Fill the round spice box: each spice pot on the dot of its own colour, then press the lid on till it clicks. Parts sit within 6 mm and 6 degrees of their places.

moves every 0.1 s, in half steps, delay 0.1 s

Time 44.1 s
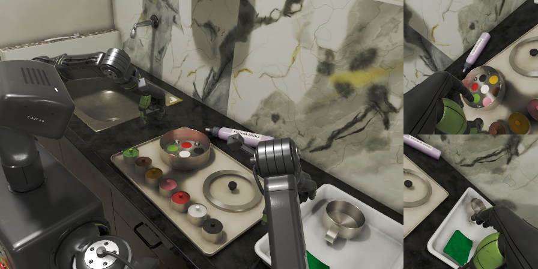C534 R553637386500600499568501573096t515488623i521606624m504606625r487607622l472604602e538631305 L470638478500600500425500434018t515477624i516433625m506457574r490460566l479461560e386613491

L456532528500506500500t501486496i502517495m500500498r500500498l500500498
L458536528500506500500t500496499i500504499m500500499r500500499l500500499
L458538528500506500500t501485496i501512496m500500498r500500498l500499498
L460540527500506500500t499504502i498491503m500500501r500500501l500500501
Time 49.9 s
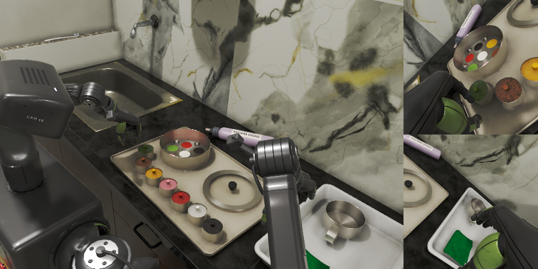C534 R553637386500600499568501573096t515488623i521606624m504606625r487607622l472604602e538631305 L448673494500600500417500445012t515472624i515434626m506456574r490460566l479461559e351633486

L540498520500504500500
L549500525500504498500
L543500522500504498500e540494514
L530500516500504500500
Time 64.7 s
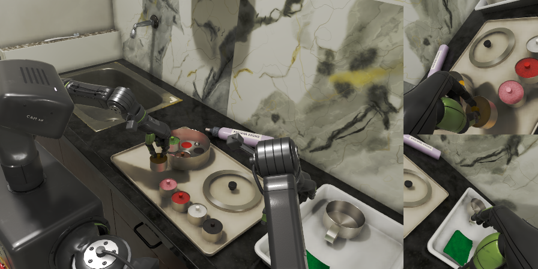C534 R553637386500600499568501573096t515488623i521606624m504606625r487607622l472604602e538631305 L478666471500600500404500473001t515466624i516444626m507457567r490460559l479460554e382629494

L572480561
L574494563500498500500m500499499r500499499l500499499
L572498563500496498500i501508498e564498493
L570500561r499498499e560496490
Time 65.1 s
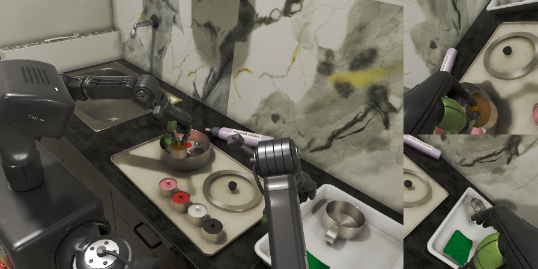C534 R553637386500600499568501573096t515488623i521606624m504606625r487607622l472604602e538631305 L494663485499600499404499472001t515466624i516444626m507456564r490459557l478459552e395628493

L566498558502498498500
L552498544r500499500
L534500531
L514500516
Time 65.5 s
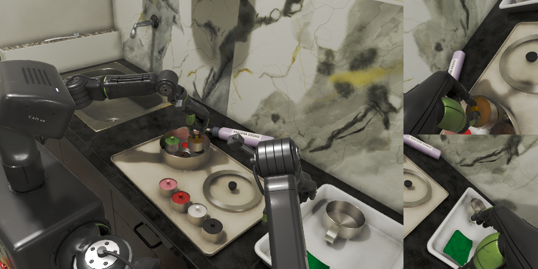C534 R553637386500600499568501573096t515488623i521606624m504606625r487607622l472604602e538631305 L507663496499600500404499471001t515466624i516444626m507456564r490457557l478458552e408627491

L501498504500498498500
hold
hold
L498510502500500498500
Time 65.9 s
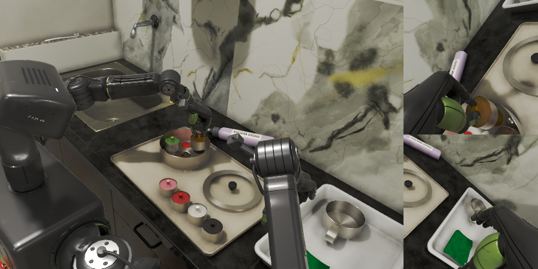C534 R553637386500600499568501573096t515488623i521606624m504606625r487607622l472604602e538631305 L508663497500600500405500470001t515466624i516444626m507456564r490457557l478458552e410628490

L499522504
L499536504500500498500
L498546502501500496500
L496550499
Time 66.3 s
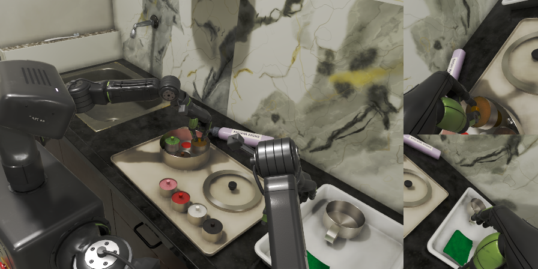C534 R553637386500600499568501573096t515488623i521606624m504606625r487607622l472604602e538631305 L509670498501600500405501470001t515466624i516444626m507456564r490457557l478458552e409630491

L496544499
L498532500
L498520500t501494499i501506498
L498510500t500498499i500502499
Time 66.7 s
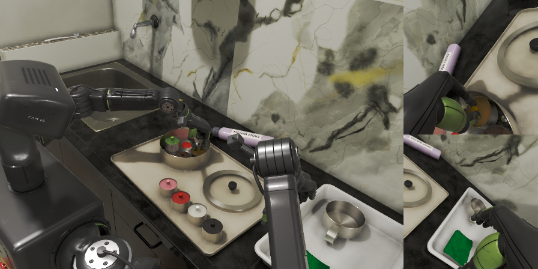C534 R553637386500600499568501573096t515488623i521606624m504606625r487607622l472604602e538631305 L509679498502600500405502470001t515466624i516444626m507456564r490457557l478458552e408636491

Lt500501500i500499500e502494500
Lt500503500i500497500
L496500499t500505500i499495500
Lt500507500i499492499m500502503r500500503l500500502
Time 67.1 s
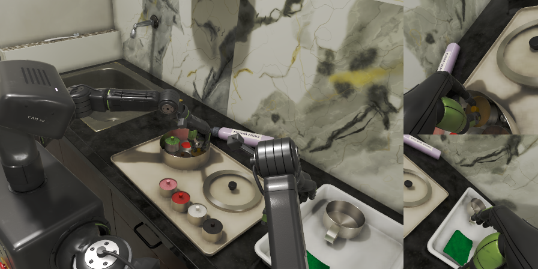C534 R553637386500600499568501573096t515488623i521606624m504606625r487607622l472604602e538631305 L509680498502600500405502470004t515468625i516441626m507456564r490457557l478458552e408635491

Lt500507500i499492499m500502504r500500504l501502505
Lt500506500i499495499m500500507r500502505l500501504
L498496500i499500500m500499506r500500503
L498480500i500502500r500500502l500500502
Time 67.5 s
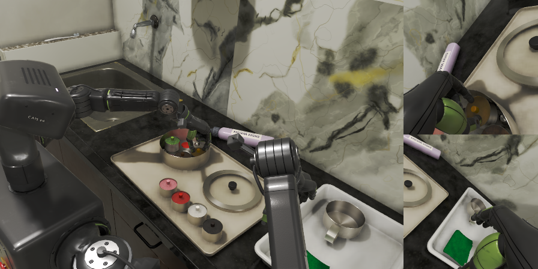C534 R553637386500600499568501573096t515488623i521606624m504606625r487607622l472604602e538631305 L509680498502600500405502470013t515474624i515433625m507457570r490458562l478460556e408635491

L495462495t501500500i500499500m499500503r500501504l501501503
L480454467500504500500t501493499i501503499m499500501r500502502l501501502
L463460436500506502500t500497500i500500501m500500501r500501502l501501502
L451476418500510502500t500497500i500503500
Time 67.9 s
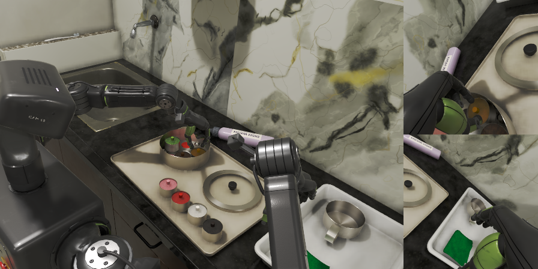C534 R553637386500600499568501573096t515488623i521606624m504606625r487607622l472604602e538631305 L507673493502600500404502472011t516472624i516435625m506457573r490460565l479461559e407633491

L446494409498512502500t500495499i501506499m500500497r500500498l500500498e465492507
L445504407498512502500t500501500i500499500m500500501r500500501l500500501e467492505
L447504407500512502500l500500501
L447504407500512502500
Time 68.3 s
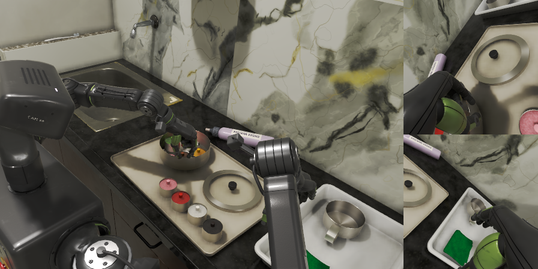C534 R553637386500600499568501573096t515488623i521606624m504606625r487607622l472604602e538631305 L495672473501600500402501480008t516470624i516437625m506457573r490460565l479461559e399630493

L448502412500512502500
L458502429500510502500
L471502451498506502500
L485502476
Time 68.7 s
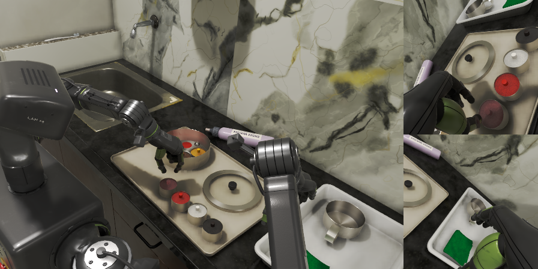C534 R553637386500600499568501573096t515488623i521606624m504606625r487607622l472604602e538631305 L486672456500600500401500488012t515472624i516435626m506457575r490460566l479461560e396630493

L493500493
hold
hold
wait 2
L500514500
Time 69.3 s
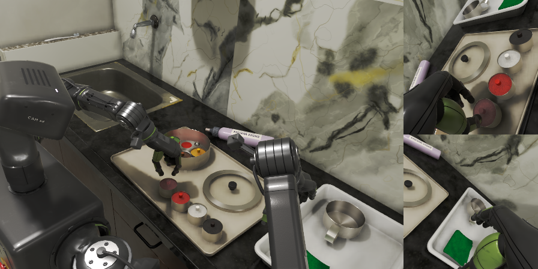C534 R553637386500600499568501573096t515488623i521606624m504606625r487607622l472604602e538631306 L485673454500600499401499488012t515472624i516435626m506457575r490460566l479461560e396631493

L500532500502502498500t500496500i500505500
L498536500
L498530500t500496500i500506500
L498518500t500497500i501506500e500504500
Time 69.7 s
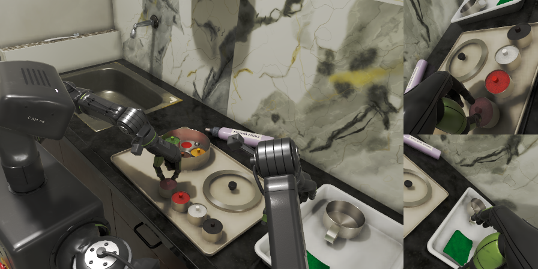C534 R553637386500600499568501573096t515488623i521606624m504606625r487607622l472604602e538631306 L485678454500600500401500489007t515470624i516438626m506457575r490460566l479461560e396634493

L496508497t500497500i501506500
L496502499t500497501i501506500
Lt500499500i500501499
Lt500497499i501506498m500500499r500500499l500500499
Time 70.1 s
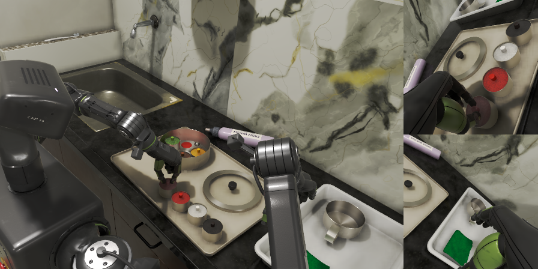C534 R553637386500600499568501573096t515488623i521606624m504606625r487607622l472604602e538631305 L485681454501600501401501489002t515467624i516443626m506457575r490460566l479461560e396634494

Lt500492497i501510496m500500497r500500497l500500498
Lt501489496i502513495l501500497
Li502512496m500500497r500500497
L496500499t501490497m500500497r500500497l501499497
L496488499t501491498i502510497m500500497
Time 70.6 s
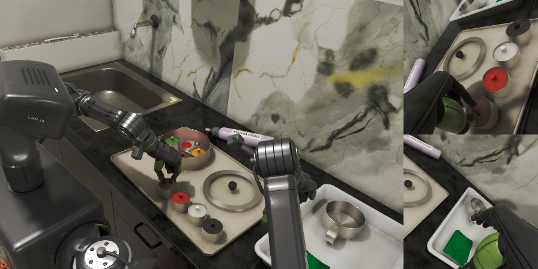C534 R553637386500600499568501573096t515488623i521606624m504606625r487607622l472604602e538631305 L485681454501600500401501489001t515466624i516445625m507457571r490460563l479461557e396634494

L496474499500498502500t501492498i502509497m500500497r500500497l500500498
L497448506500496500500i501508497m500500497r500500497l500500498
L497430518500492500500t501492498m500500497l500500498
L496432544500488500500i501507498m500500497r499499497l500499498
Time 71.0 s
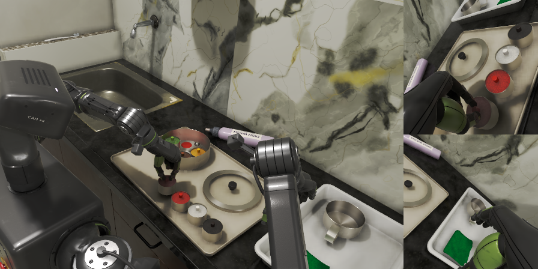C534 R553637386500600499568501573096t515488623i521606624m504606625r487607622l472604602e538631305 L485675455500600500401500488001t515467624i517445626m507456568r491460560l479460554e396632493

L493444566500484500500i501507498m500500497
L492462584500484500500m500499498l500499499
L493480592500484500500
L491492594500484500500r500498500e467498501
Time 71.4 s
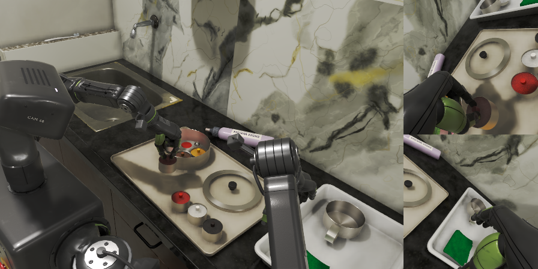C534 R553637386500600499568501573096t515488623i521606624m504606625r487607622l472604602e538631305 L484664468500600500403500477001t515466624i516444626m507456564r490459557l478459552e391627494

L491496592500484498500
L491498592502484498500r500499500
L492500586502484500500
L494500568500488500500
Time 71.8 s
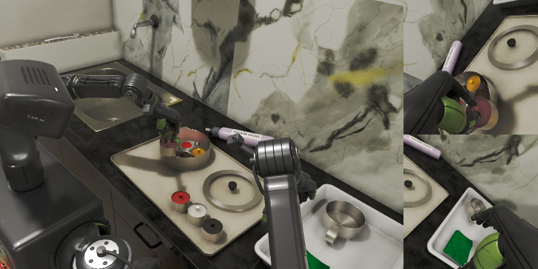C534 R553637386500600499568501573096t515488623i521606624m504606625r487607622l472604602e538631305 L483663488500600500406500466002t515466624i516444626m507455564r490457557l478459552e386628494

L495498546500492500500
L497498522
hold
hold
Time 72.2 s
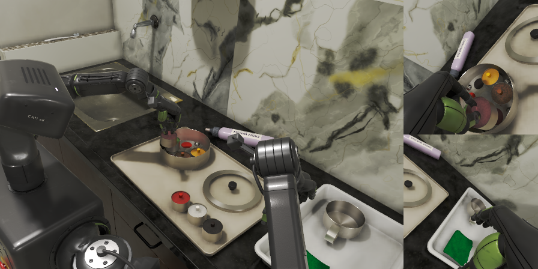C534 R553637386500600499568501573096t515488623i521606624m504606625r487607622l472604602e538631305 L482663499500600500409499459002t515466624i516444626m507455564r490457557l478459552e385628494

hold
hold
L498510502500500498500
L499522504499500496500
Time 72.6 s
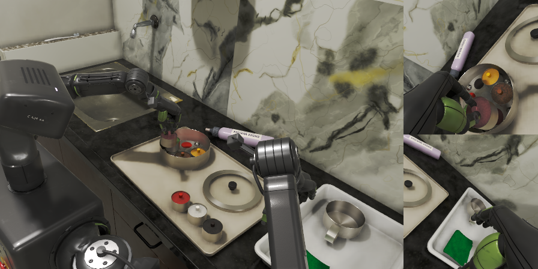C534 R553637386500600499568501573096t515488623i521606624m504606625r487607622l472604602e538631305 L482663499500600500409500459002t515466624i516444626m507455564r490457557l478459552e385628494

L497536504499500496500
L498544502499500496500
L498548500
L498544500e498514500
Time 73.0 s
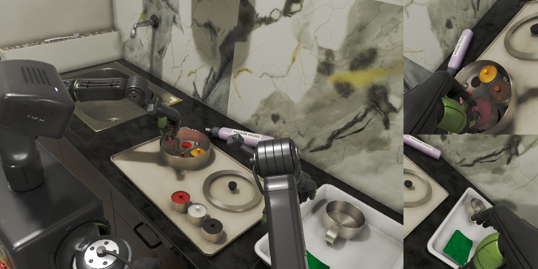C534 R553637386500600499568501573096t515488623i521606624m504606625r487607622l472604602e538631305 L483671500502600499409502459002t515466624i516444626m507455564r490457557l478459552e383633494

L498532500e496510501
L498520500t501495498i501505498e498506500
L496510497t500498499i500502499
L498502500t500501500i500499500
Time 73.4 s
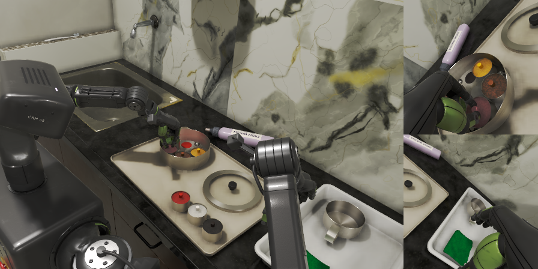C534 R553637386500600499568501573096t515488623i521606624m504606625r487607622l472604602e538631305 L483679500502600499409502460002t516466624i516444626m507455564r490457557l478459552e383635494

Lt500503500i500497500
L498498500t500505500i499495500
Lt500505500i499492500m500499503r500500503l500501503
Lt500501500i499494500m500499504r500500504
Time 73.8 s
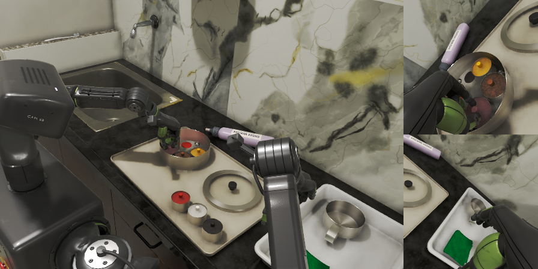C534 R553637386500600499568501573096t515488623i521606624m504606625r487607622l472604602e538631305 L483680500503600499409502459006t515470624i516441626m507455564r490457557l478459552e382635494

L498494500m500500505r500500504
L498478500m500502506r500503504l501502503
L499462494t500501500i500499499r500502504l501502503
L505458462500504500500m500501504
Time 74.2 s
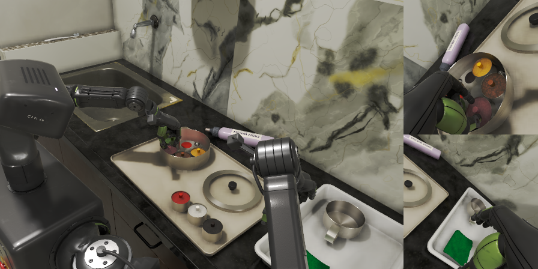C534 R553637386500600499568501573096t515488623i521606624m504606625r487607622l472604602e538631305 L483678500503600499409502459011t515471624i515435626m507456570r490458562l478461556e382635494

L512460429500510500500i500499500r500500502l500500502
L520476406502516500500r500500502
L521494398502522502500m499500501l500499501
L521502394500524502500l500499501e543490498
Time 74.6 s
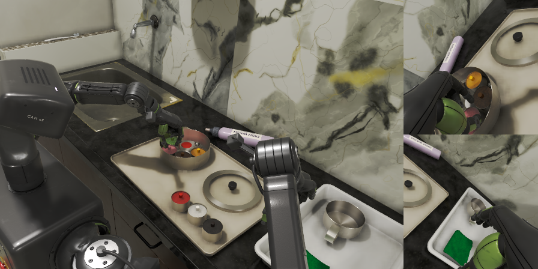C534 R553637386500600499568501573096t515488623i521606624m504606625r487607622l472604602e538631305 L485671487503600500406502466012t515472624i515434625m507457573r490460565l479462559e386632494

L519502396500524500500
L519502394500524500500
L521502396500524502500
L521502396500522502500
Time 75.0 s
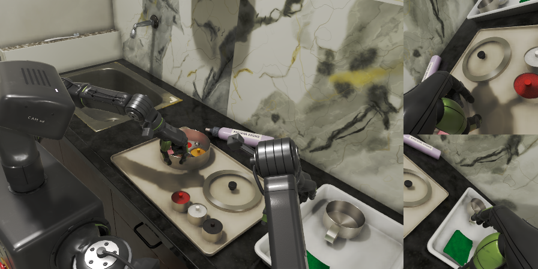C534 R553637386500600499568501573096t515488623i521606624m504606625r487607622l472604602e538631305 L490671464502600500401502483012t515472624i515434625m506457574r490460566l478461560e397630493

L518502402500522500500
L513502421500518500500
L508500447500512500500e536492489
L502500474
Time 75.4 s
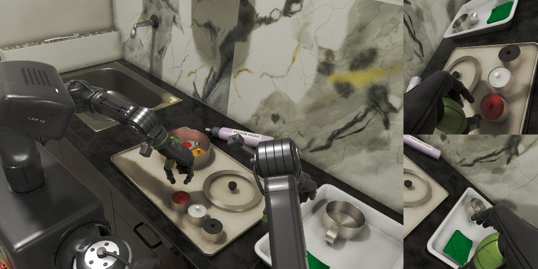C534 R553637386500600499568501573096t515488623i521606624m504606625r487607622l472604602e538631305 L495672443500600500400500499012t515472624i515434625m506457574r490460566l478461560e410630490

L499498492
hold
hold
L500516500498502500500
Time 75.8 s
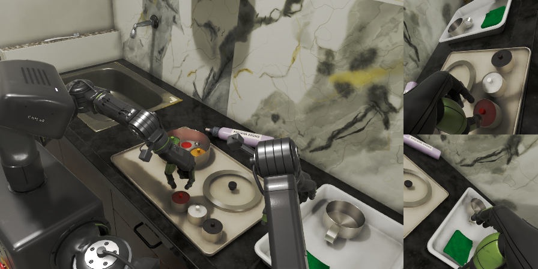C534 R553637386500600499568501573096t515488623i521606624m504606625r487607622l472604602e538631305 L496672440500600500400500502012t515472624i515434625m506457574r490460566l478461560e412629490

L500534500t500496500i500505500
L500538502500502500500
L498530502i500505500
L498520502t500496500i501506500
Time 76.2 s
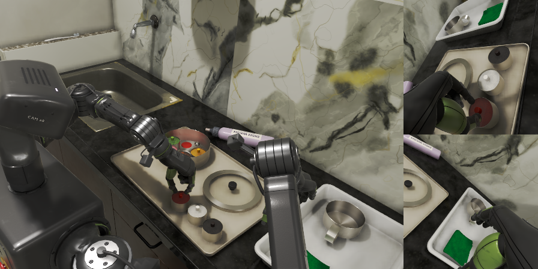C534 R553637386500600499568501573096t515488623i521606624m504606625r487607622l472604602e538631305 L496678440500600500400500503008t515469624i515437626m506457574r490460566l478461560e412633490

L496510499i501506500
Lt500496500i501506500
Lt500501500i501507500
Lt500499500i500504499
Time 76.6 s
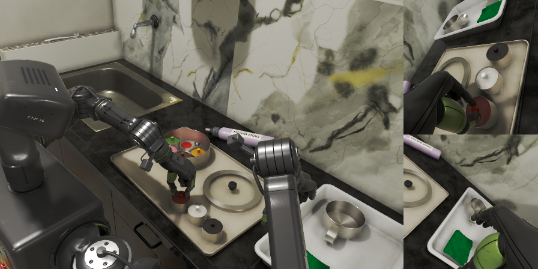C534 R553637386500600499568501573096t515488623i521606624m504606625r487607622l472604602e538631305 L496681440501600500400501503002t515467624i516442626m506457574r490460566l478461560e412635490

Lt500494498i501507497m500500499r500500499l501500499
Lt501489497i502510496m501500497r500500497l501500497
Lt501487496i502512495
L494502499t501489497i502511496m500500497r500500497l501500497
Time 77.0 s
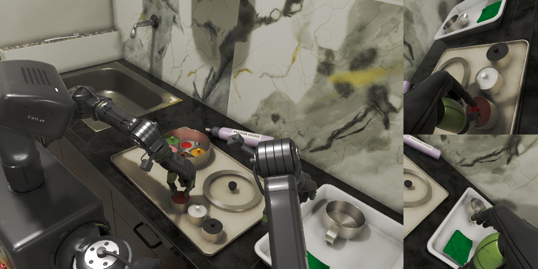C534 R553637386500600499568501573096t515488623i521606624m504606625r487607622l472604602e538631305 L497681440501600500400501503001t515467624i516444626m506457573r490460565l479461558e412635490

L496490499i501510496m500500497r500500497l501500497
L496472501t501491498m500500497r500500497
L497444510500498500500i501509497m500500497r500500497l500500498
L497424522500494500500t501492498m500500497r500500497l500500498
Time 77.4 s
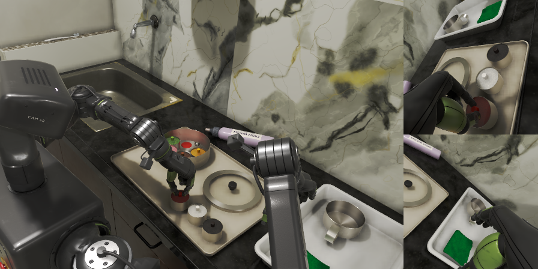C534 R553637386500600499568501573096t515488623i521606624m504606625r487607622l472604602e538631305 L496679440500600500400500503001t515466624i516444625m506456569r490460561l479461555e412633490

L499428548500490500500i501508498m500500497l500499498
L500442573500486500500m500500497r500499498e469466506
L497464589500484500500m500499498l500499499
L498482597500484500500
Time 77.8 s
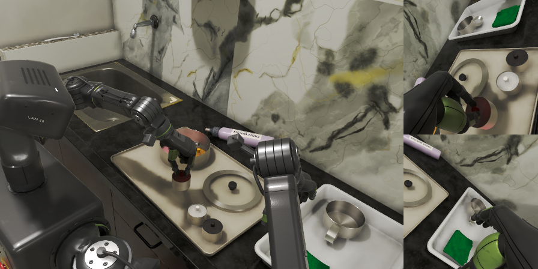C534 R553637386500600499568501573096t515488623i521606624m504606625r487607622l472604602e538631305 L496665450500600500400500496001t515466625i516444626m507456565r490460558l479460552e408626491

L500494599500484500500m500499499r499499499l500499500
L500498599500482500500
L498498597500482500500r500498499
L498498601502484500500
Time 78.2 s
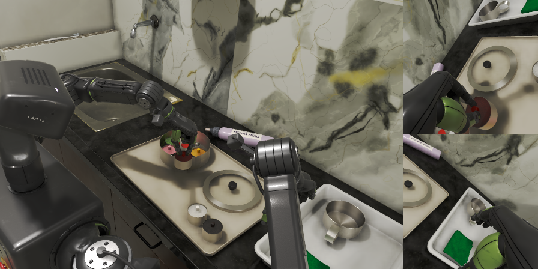C534 R553637386500600499568501573096t515488623i521606624m504606625r487607622l472604602e538631305 L497663471500600499401500483002t515466625i516444626m507455564r490459557l479459552e401627492

L498498599502484498500r500499500
L498498599500482498500
L498498599500482500500e500500500
L500498599502484500500e504498499
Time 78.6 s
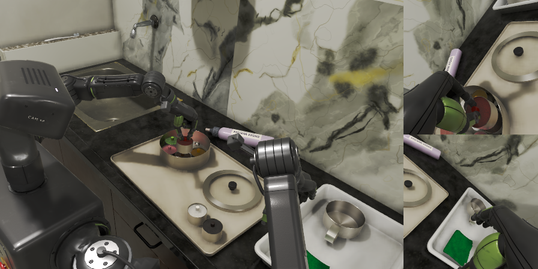C534 R553637386500600499568501573096t515488623i521606624m504606625r487607622l472604602e538631305 L497663493500600499404500471002t515466625i516444626m507455564r490457557l479459552e398629493

L500498597502484498500e510496497
L499500591502484498500
L498498572502488500500
L499496548500492500500
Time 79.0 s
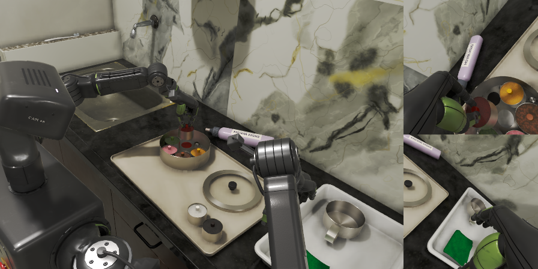C534 R553637386500600499568501573096t515488623i521606624m504606625r487607622l472604602e538631305 L497663514500600499409500459002t515466625i516444626m507455564r490457557l479459552e400628492

L499498524
hold
hold
hold
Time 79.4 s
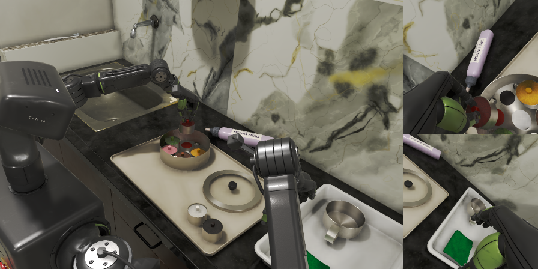C534 R553637386500600499568501573096t515488623i521606624m504606625r487607622l472604602e538631305 L497663521500600499410500456002t515466625i516444626m507455564r490457557l479459552e403628492

L500508500502500498500
L502522500501500496500
L500538500
L498546500
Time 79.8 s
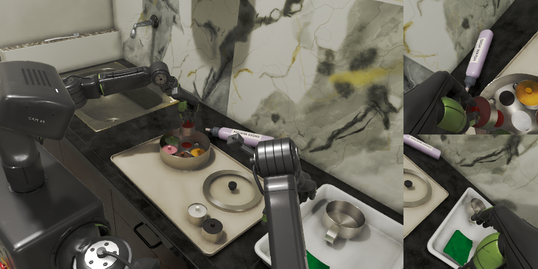C534 R553637386500600499568501573096t515488623i521606624m504606625r487607622l472604602e538631305 L498666521501600500410501456002t515466625i516444626m507455564r490457557l479459552e402630492

L496550499
L496546499
L498532500
L498518500t501494498i501506498
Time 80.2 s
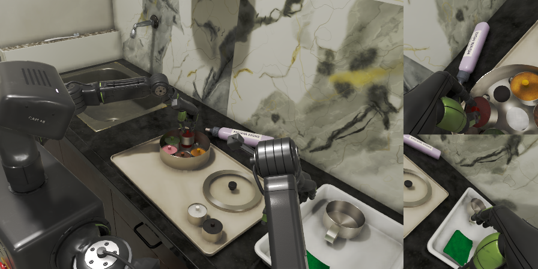C534 R553637386500600499568501573096t515488623i521606624m504606625r487607622l472604602e538631305 L498676521501600500410501456002t515466625i516444626m507455564r490457557l479459552e401635493

L498508500t500498499i500502499
L498504500t500501500i500499500
Lt500503500i500497500
Lt500505500i499495500
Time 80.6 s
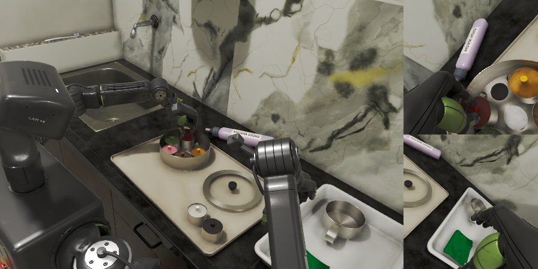C534 R553637386500600499568501573096t515488623i521606624m504606625r487607622l472604602e538631305 L498680521502600500410501456003t515467624i516443626m507455564r490457557l479459552e401637493

Lt500506500i499491499m500499503r500500502l500501503
Lt500502500i499494499m500501507r500503504
Lt500499500m500501505r500503504
L496494497m500500503r500502504l500500502
